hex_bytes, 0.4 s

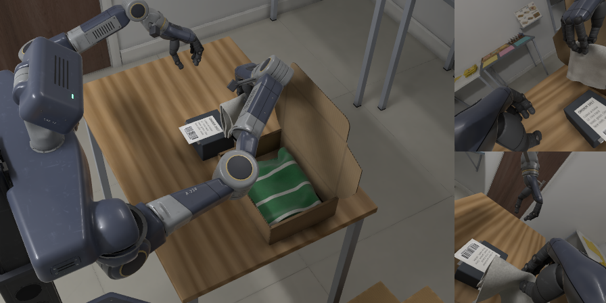R 49 1151 1239, -7 99 13, -41 -14 90, 5, tips 15 27 124, 23 47 125, 4 48 126, -13 47 122, -28 49 109. L -113 1168 1398, 14 98 -17, -95 8 -31, 31, tips 15 -24 125, 21 -70 125, 4 -70 125, -12 -70 121, -27 -72 109. Base. Camera 1380, 0 75 66, 100 0 0

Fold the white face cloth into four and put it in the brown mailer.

7C07208FA77B7FB817FFF800800800800800800800800800800800800800800800800800800800800800AE9800800800800800800800800800800800800800800800800800800
